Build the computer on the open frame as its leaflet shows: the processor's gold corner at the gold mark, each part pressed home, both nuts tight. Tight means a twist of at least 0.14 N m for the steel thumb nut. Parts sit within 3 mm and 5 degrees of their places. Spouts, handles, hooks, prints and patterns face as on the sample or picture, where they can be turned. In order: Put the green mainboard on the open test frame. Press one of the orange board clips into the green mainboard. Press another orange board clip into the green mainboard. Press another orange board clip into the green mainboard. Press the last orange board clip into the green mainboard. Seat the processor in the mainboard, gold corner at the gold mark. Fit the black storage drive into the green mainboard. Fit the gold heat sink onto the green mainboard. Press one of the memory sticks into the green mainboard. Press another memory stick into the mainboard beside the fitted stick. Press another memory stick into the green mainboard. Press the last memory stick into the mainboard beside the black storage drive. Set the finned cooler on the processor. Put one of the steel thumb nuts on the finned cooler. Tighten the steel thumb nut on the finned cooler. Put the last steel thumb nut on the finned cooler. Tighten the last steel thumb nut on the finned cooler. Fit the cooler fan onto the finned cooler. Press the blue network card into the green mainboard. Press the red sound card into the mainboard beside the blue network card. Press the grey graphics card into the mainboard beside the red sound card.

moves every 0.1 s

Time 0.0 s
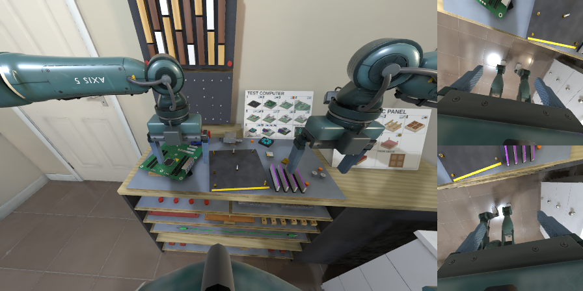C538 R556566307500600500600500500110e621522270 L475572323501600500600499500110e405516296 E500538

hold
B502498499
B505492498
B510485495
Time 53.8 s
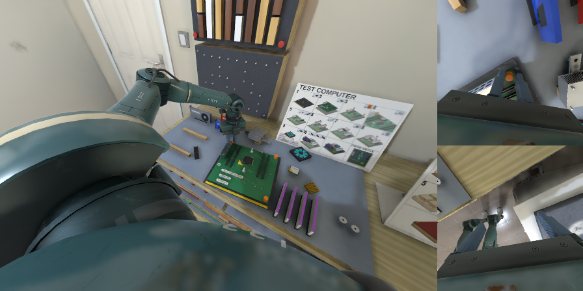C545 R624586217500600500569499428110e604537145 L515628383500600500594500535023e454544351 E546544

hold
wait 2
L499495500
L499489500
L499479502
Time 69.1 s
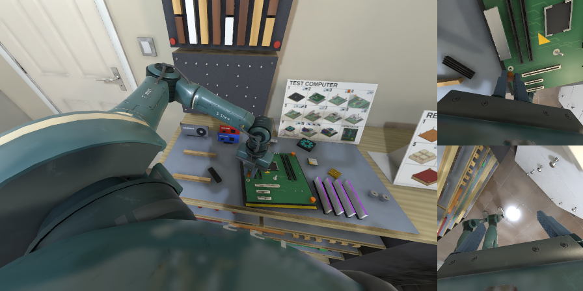C545 R624586217500600500569499428110e604537145 L529621330500600500585500448015e462542352 E546544

L500508500
hold
hold
hold
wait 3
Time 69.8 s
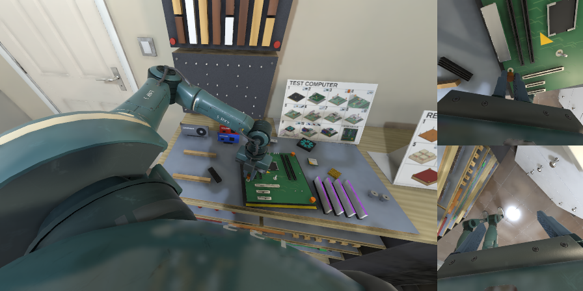C545 R624586217500600500569499428110e604537145 L529623330500600500585500448015e462543352 E546544

L500503501
L500507501
L501509500
L500510500
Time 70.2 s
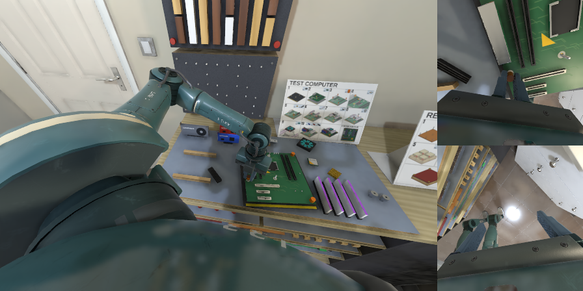C545 R624586217500600500569499428110e604537145 L529626331500600500585500448015e463544352 E546544

L499511499e503502500
L499511500e504500500
L499509500e502502500
L498510500500500501500
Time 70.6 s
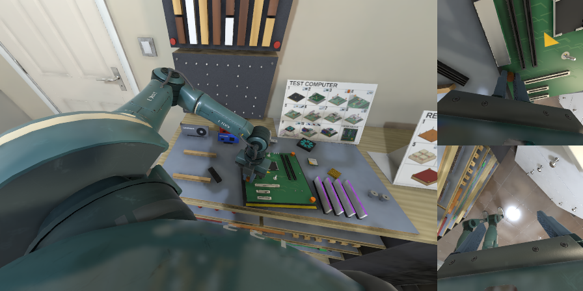C545 R624586217500600500569500428110e604537145 L529628331501600501585500448015e464544352 E546544

hold
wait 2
L498512500
L497514499
hold
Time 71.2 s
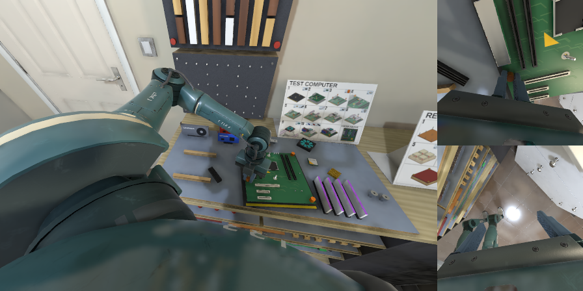C545 R624586217501600500569500428110e605537145 L529628331500600501585500448015e464544352 E546544

hold
L498510500
L499506500
L499502500
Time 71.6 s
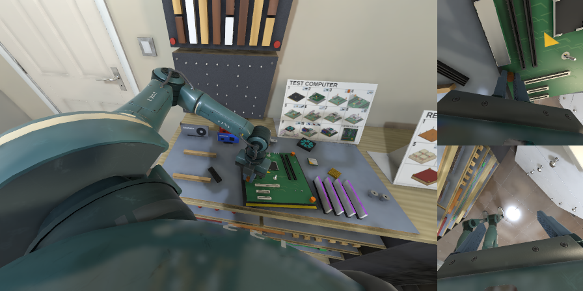C545 R624586217500600500569499428110e604537145 L529628331500600500585500448015e464544352 E546544

L500498501
L500497501500501500500
hold
L500497501500500500500
hold
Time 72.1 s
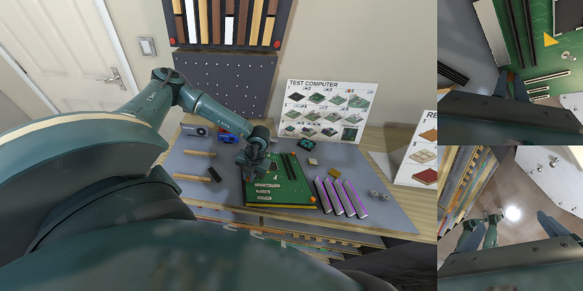C545 R624586217500600500569499428110e604537145 L529628330500600500585500447015e464544352 E546544

hold
L500497501500500500510
L500497501500500500508
hold
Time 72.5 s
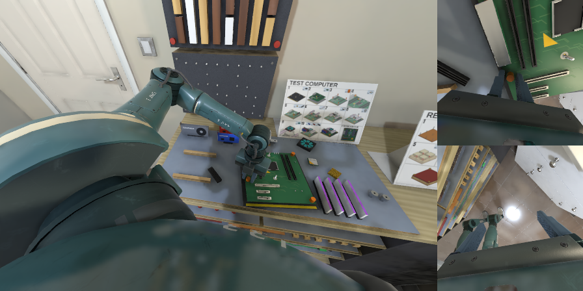C545 R624586217500600500569499428110e604537145 L529627331500600500585500447023e463544352 E546544

hold
hold
hold
L500496499
L500490499
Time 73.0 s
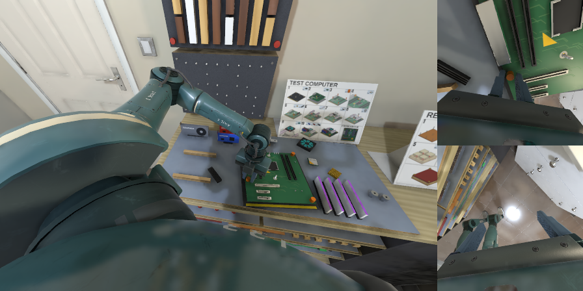C545 R624586217500600500569499428110e604537145 L529626330500600500585500447023e463543352 E546544

L500480500
L500472500
L500469500
L500469500
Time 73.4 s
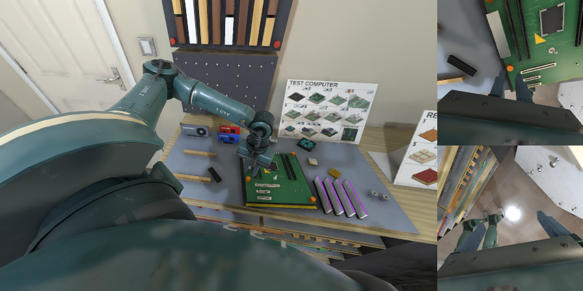C545 R624586217500600500569499428110e604537145 L529614330500600500585500447023e461539352 E546544

L499477501
L499486500
L500494500
hold
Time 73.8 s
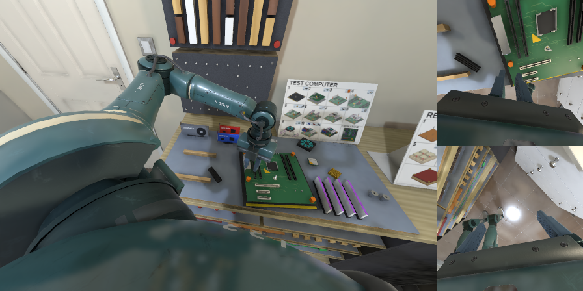C545 R624586217500600500569499428110e604537145 L529609330500600500585500447023e459536352 E546544

hold
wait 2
B501498502
B503494505
B505489508
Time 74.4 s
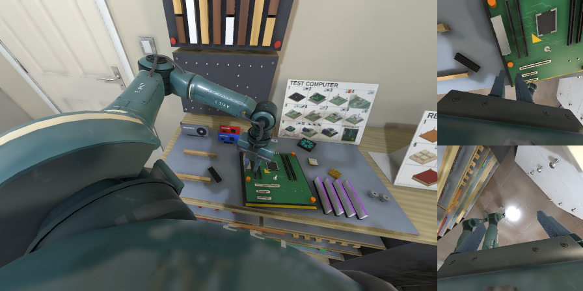C545 R624586217501600500569499428110e605537144 L529609330500600500585500447023e460536351 E546544

B507485511
B509481514
B511478518
B513475520
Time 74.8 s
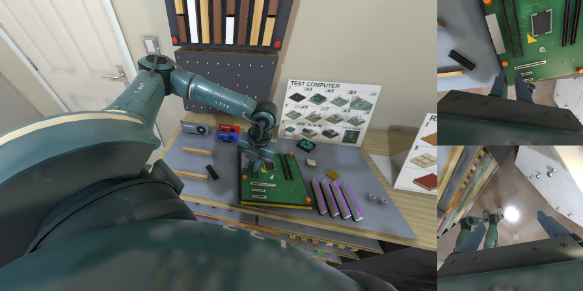C545 R624586217500600500569499428110e604537145 L529609331500600500585500447023e460536352 E546544

B515472522
B516469524
B517466527
B518464528
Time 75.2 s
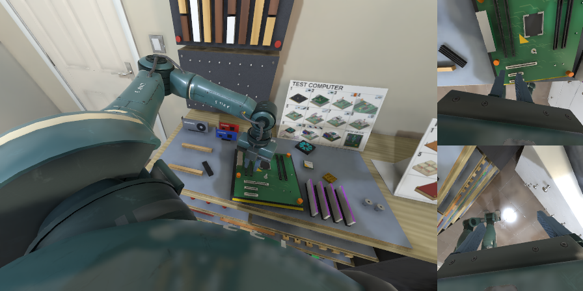C545 R624586217500600500569499428110e604537145 L529609331500600500585500447023e459536352 E546544

B518463529
B519463529
B519463530
B519463530
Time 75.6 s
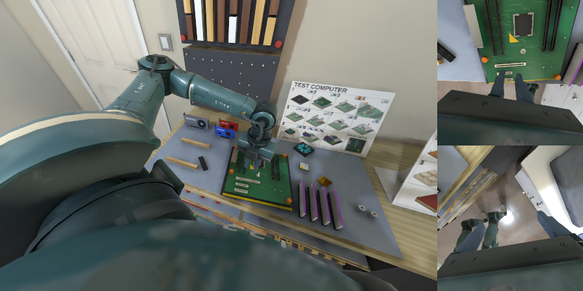C545 R624586217500600500569499428110e604537145 L529609331500600500585500447023e459536352 E546544

B519463529
B519464528
B518466527
B516468525
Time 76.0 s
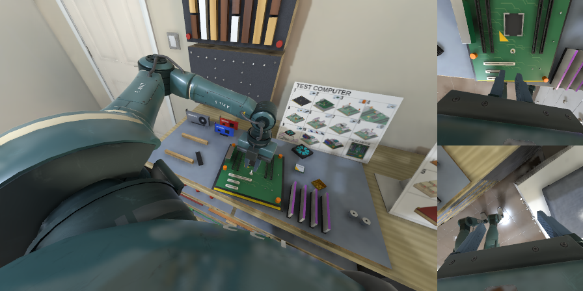C545 R624586217500600500569500428110e604537145 L529609331500600500585500447023e459536352 E546544

B514471523
B513474521
B512477518
B510480516
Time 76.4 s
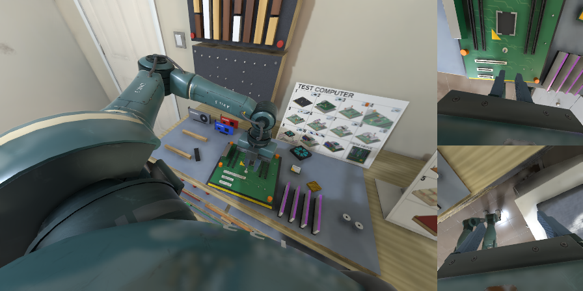C545 R624586217500600500569499428110e604537145 L529609331500600500585500447023e459536352 E546544

B508484513
B506488509
B504492506
hold
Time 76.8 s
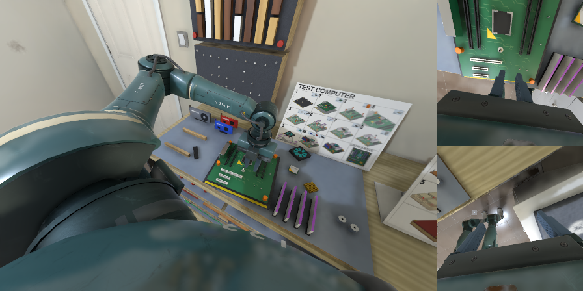C545 R624586217500600500569500428110e604537145 L529609331500600500585500447023e459536352 E546544

hold
hold
hold
hold
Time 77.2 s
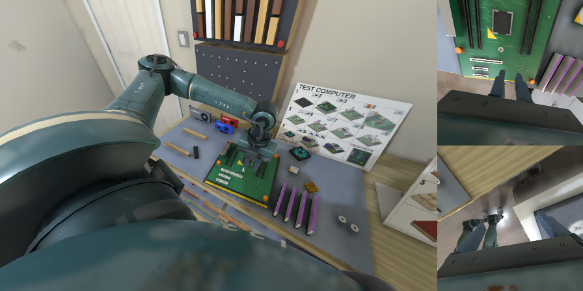C545 R624586217500600500569499428110e604537145 L529609331500600500585500447023e459536352 E546544

L505501501500500500514
L511503503
L522507506500501500500
L532509509
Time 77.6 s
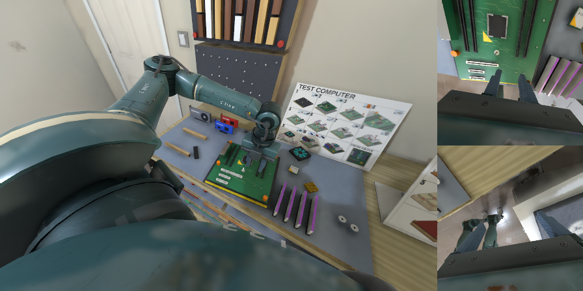C545 R624586217500600500569499428110e604537145 L534610332500600500585500447037e464537352 E546544

L541512511500502500500
L546514512500502500500
L548514513500502500500
L549514513501502499500
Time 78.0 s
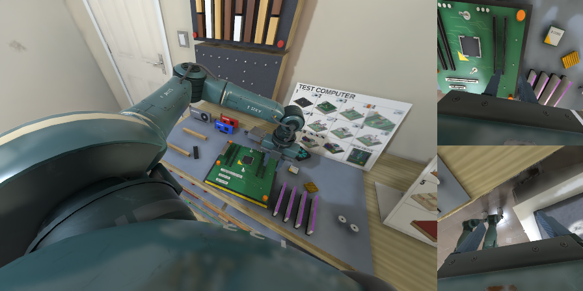C545 R624586217500600500569499428110e604537145 L553616337499600499583500445037e482541349 E546544

L549514513501502499500
L548514513
L544513512500502500500
L537510510
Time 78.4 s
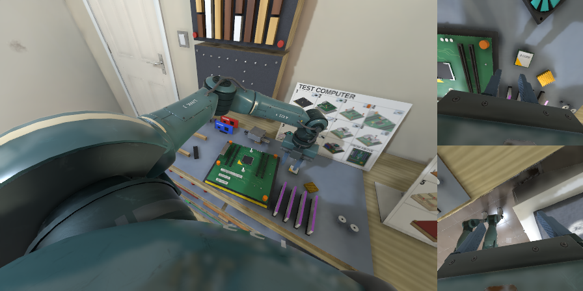C545 R624586217500600500569499428110e604537145 L573622343499600500582501443037e501547341 E546544

L526507507501501499500
L515504505
L507502503
hold
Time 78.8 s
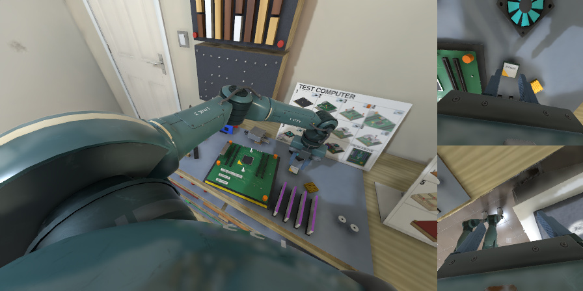C545 R624586217500600500569499428110e604537145 L581624345500600500581500442037e509550336 E546544

hold
hold
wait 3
L500503500
L500507500
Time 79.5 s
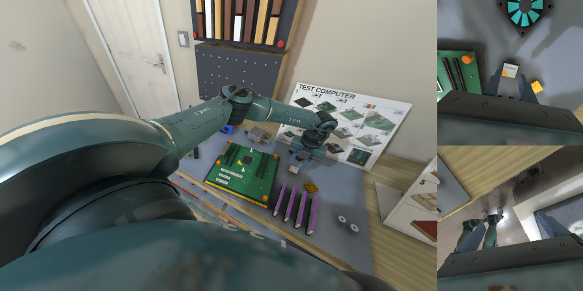C545 R624586217500600500569499428110e604537145 L581625345500600501581500442037e509550336 E546544

L499513500
L499516500
L500513500
L500509500
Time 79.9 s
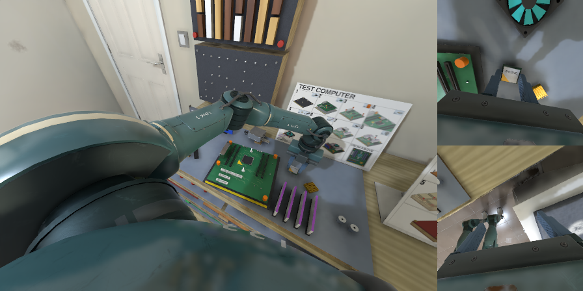C545 R624586217500600500569499428110e604537145 L580630345500600501581501442037e510553335 E546544

hold
hold
hold
L500502500500500500463
hold
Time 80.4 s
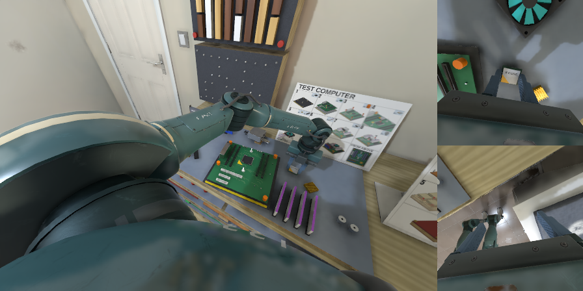C545 R624586217500600500569499428110e604537145 L580631345500600501581500442034e510554335 E546544

hold
hold
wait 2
L499496500
L497490500
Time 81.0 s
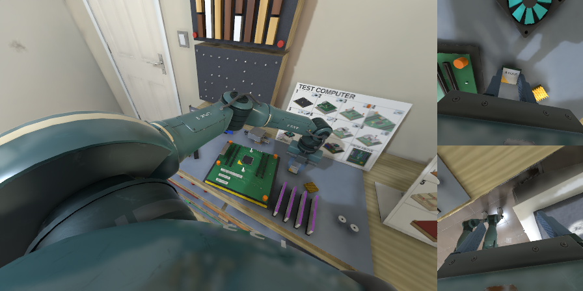C545 R624586217500600500569499428110e604537145 L580630345500600501581501442033e510553335 E546544

L491481502500499500500
L481477505500498500500e479481517
L469480508500497500500
L458487510499495501500
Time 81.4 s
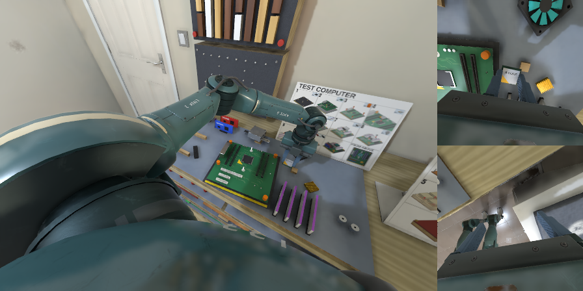C545 R624585217500600500569500428110e604537145 L570621347500600501583500445033e501546342 E546544

L451494512499494501500
L448498513500494500500
L447501513500495500500
L448503513500495501500
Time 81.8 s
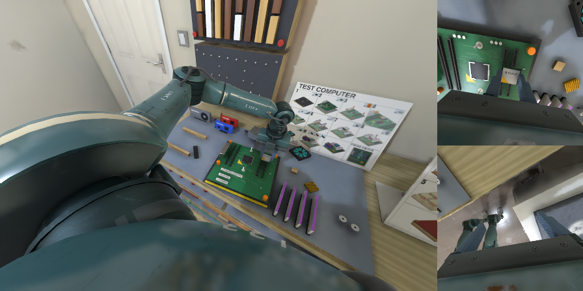C545 R624585217500600500569500428110e604537145 L545621353500600501588500453033e474542351 E546544

L454507511500495501500
L461510509500495500500
L473510506
L484507504500498500500
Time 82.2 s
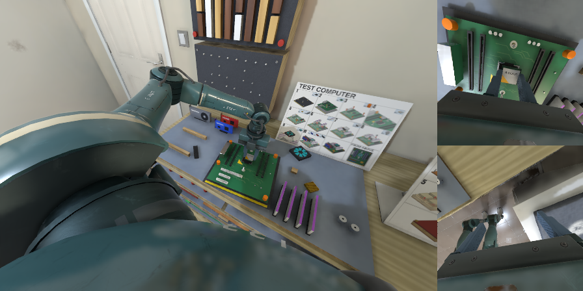C545 R624585217500600500569499428110e604537145 L533624356500600501590500457033e464543352 E546544

L493503502
hold
hold
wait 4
L500503500498500503500
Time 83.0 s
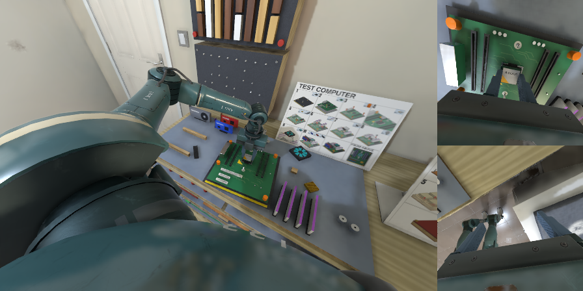C545 R624586217500600500569499428110e604537145 L532624357500600501591500458033e462543352 E546544

L499505499497500506500
L500505499498500505500
L500503500499500503500
hold
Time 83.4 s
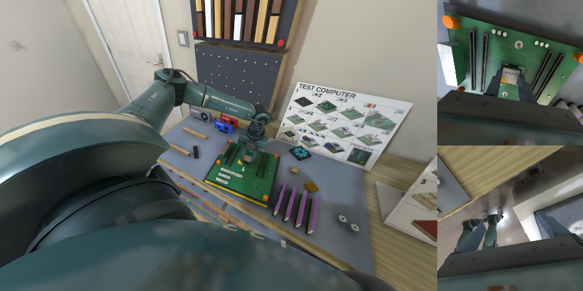C545 R624586217500600500569499428110e604537145 L532626356493600498591505458033e466544352 E546544

L501501500
L502500500
L503500501
L502501501501500498500
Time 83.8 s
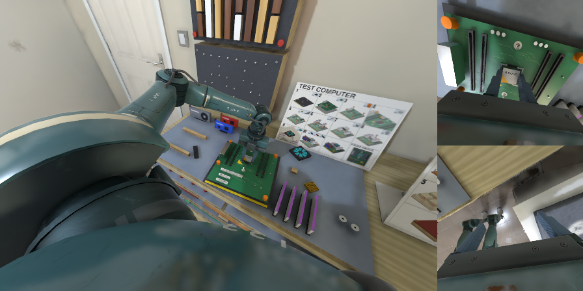C545 R624586217500600500569499428110e604537145 L532626357493600498590505458033e467545352 E546544

L501502501502500497500
L500503500502500495500
L499504500502500495500
L499503500501500497500
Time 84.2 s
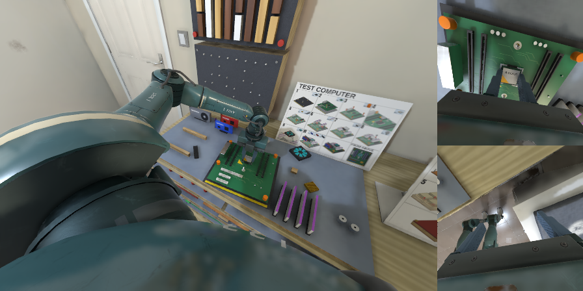C545 R624586217500600500569499428110e604537145 L532627357499600501590501457033e464545352 E546544

L499503500
hold
hold
L500501500500500500511
L499500500e500497500
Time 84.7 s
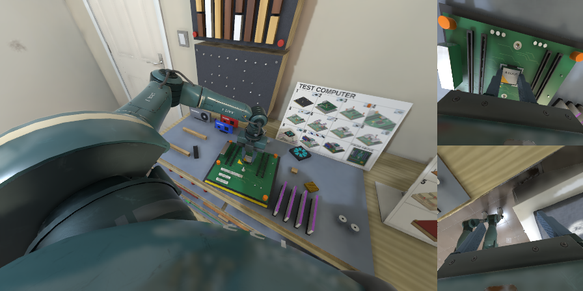C545 R624586217500600500569499428110e604537145 L532627357500600501590500457035e463545352 E546544

Le500496500
L500500500
hold
hold
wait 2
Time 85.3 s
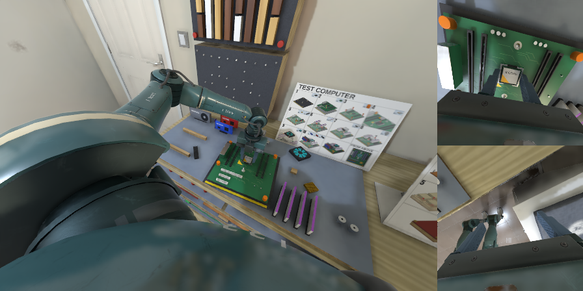C545 R624586217500600500569499428110e604537145 L532628357500600501590500457044e463545352 E546544

L499494500
L497488501500499500500
L489482503500497500500
L479480506500494500500
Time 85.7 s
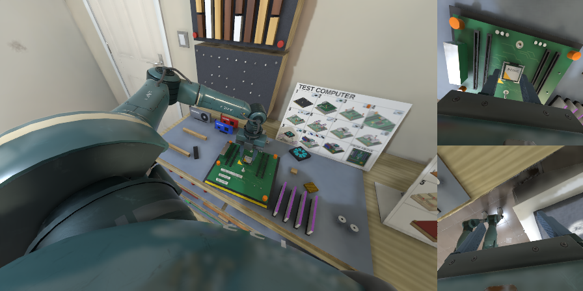C545 R624586217500600500569500428110e604537145 L530623357500600501591500459044e460543352 E546544

L466483509500490500500
L455488512500487500500
L448494514500485501500
L448498514500484500500
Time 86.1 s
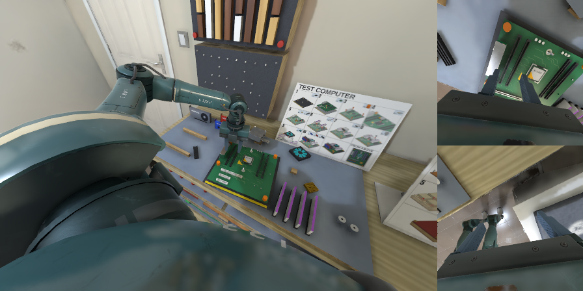C545 R624586217500600500569500428110e604537145 L512617362500600501597500477044e442541349 E546544

L448502513499484500500
L447505513499485501500
L447509514500485501500
L449511514500485500500
